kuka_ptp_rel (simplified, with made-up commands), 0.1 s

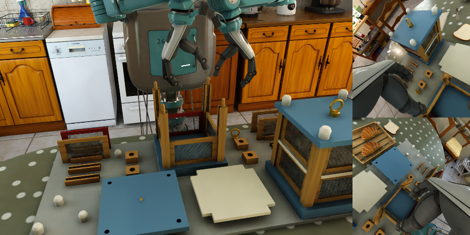R joints 105 3 -80 54 87 -107 141, 573 -22 322, 0 53 -85, 0 -85 -53, 70, tips 15 4 125, 21 89 126, 4 89 125. L joints 110 21 -96 85 90 -102 136, 526 109 286, -9 -33 -94, -27 -90 34, 70, tips 15 -4 124, 21 -89 126, 4 -89 125. Torso joints 299. Base. Camera 1289 -180 591, -87 14 -48, 17 98 -3

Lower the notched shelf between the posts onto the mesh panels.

R: PTP_REL {A1 0.02, A2 -0.12, A3 -0.02, A4 -0.23, A5 -0.02, A6 0.01, A7 -0.11}
R: GRIP(69.6)
L: PTP_REL {A1 0.17, A2 -1.12, A3 0.77, A4 -5.57, A5 0.92, A6 -0.79, A7 -0.13}
L: GRIP(70.5)
